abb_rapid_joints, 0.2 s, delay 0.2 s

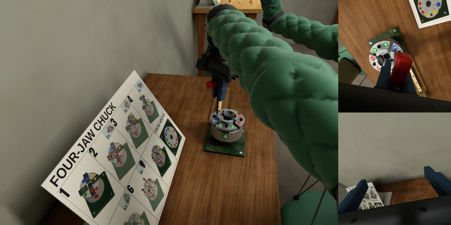R joints 56 76 3 131 -102 82 58, 551 -456 1308, 94 16 -29, 4 -93 -37, 110. L joints 115 27 -95 114 113 -87 -59, 603 -47 1015, 0 1 -100, 58 -81 -1, 15. Torso joints 480. Camera 711 543 1416, 6 -79 -61, -100 -2 -8
T_ROB_R: MoveAbsJ [55.7,76.3,3.2,130.7,-102.1,82.0,57.5], vmax, fine, tool0;
T_ROB_R: g_MoveTo 110.0;
T_ROB_L: MoveAbsJ [115.4,26.5,-95.2,114.0,112.9,-86.9,-58.8], vmax, fine, tool0;
T_ROB_L: g_MoveTo 14.8;
Set_torso [480.3];

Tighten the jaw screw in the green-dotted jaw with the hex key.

T_ROB_R: MoveAbsJ [55.7,76.3,3.1,130.6,-102.1,82.0,57.5], vmax, fine, tool0;
T_ROB_L: MoveAbsJ [121.8,26.8,-101.8,115.0,116.7,-82.0,-9.8], vmax, fine, tool0;
T_ROB_L: g_MoveTo 0.3;
